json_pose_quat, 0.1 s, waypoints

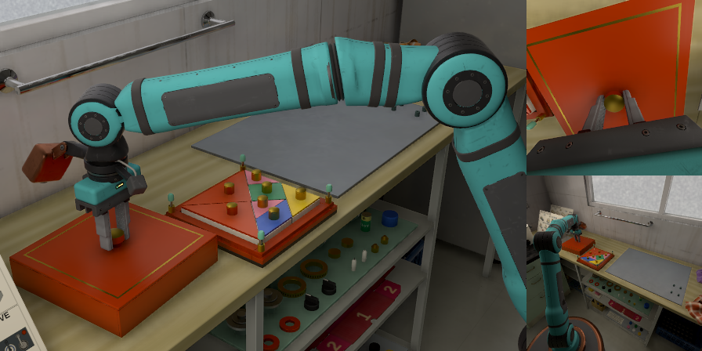R 746 437 877, -1 0 -100, -5 100 0, 31. Base. Camera -25 1103 1507, 51 -73 -46, -82 -57 1
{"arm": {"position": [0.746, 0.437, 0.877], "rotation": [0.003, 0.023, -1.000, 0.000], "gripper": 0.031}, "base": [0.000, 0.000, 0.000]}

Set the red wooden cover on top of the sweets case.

{"arm": {"position": [0.746, 0.437, 0.885], "rotation": [0.002, 0.023, -1.000, -0.003], "gripper": 0.000}, "base": [0.000, -0.001, 0.000]}
